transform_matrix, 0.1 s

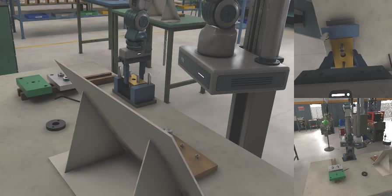R 399 31 897, 2 -5 -100, 93 36 0, 56. Base. Camera 620 1087 1294, -23 -89 -40, -97 24 3
matrix: -0.359 0.933 0.015 0.399 0.932 0.360 -0.049 0.031 -0.051 -0.003 -0.999 0.897; gripper: 0.056
base: 0.000 0.000 0.000

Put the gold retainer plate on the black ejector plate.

matrix: -0.360 0.933 0.013 0.399 0.932 0.360 -0.036 0.031 -0.038 -0.001 -0.999 0.895; gripper: 0.044
